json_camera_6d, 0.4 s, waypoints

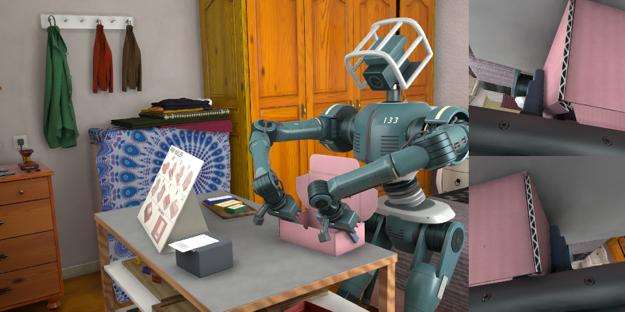R 197 227 1514, 50 68 53, -65 -11 75, 9. L 338 235 1358, 54 64 54, -65 -9 75, 9. Base. Camera 503, -5 -99 -16
{"right": {"position": [0.197, 0.227, 1.514], "rotation": [-0.568, 0.725, -0.389, -0.651, -0.108, 0.751], "gripper": 0.009}, "left": {"position": [0.338, 0.235, 1.358], "rotation": [-0.531, 0.763, -0.370, -0.652, -0.088, 0.753], "gripper": 0.009}, "base": [0.000, 0.000, 0.000]}

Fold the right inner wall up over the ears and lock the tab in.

{"right": {"position": [0.201, 0.231, 1.521], "rotation": [-0.569, 0.756, -0.325, -0.652, -0.174, 0.738], "gripper": 0.009}, "left": {"position": [0.341, 0.258, 1.361], "rotation": [-0.498, 0.768, -0.403, -0.650, -0.023, 0.760], "gripper": 0.008}, "base": [0.000, 0.000, 0.000]}
